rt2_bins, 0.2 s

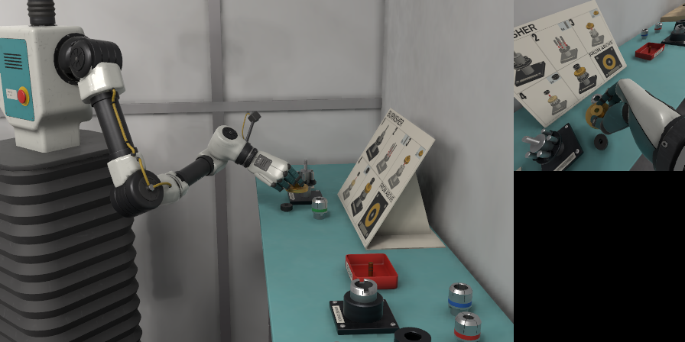R 419 -470 96, 75 -17 -64, -23 -97 -2, 11, tips 15 29 124, 15 65 125, 7 45 62, -10 43 56, -22 42 51. Base. Camera -884 -1444 578, 73 63 -27, 65 -76 -2

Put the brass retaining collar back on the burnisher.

0 157 143 148 128 127 135 255 128 128 128 128 128 128 128 128 128 128 128 128 128 128 128 128 128 128
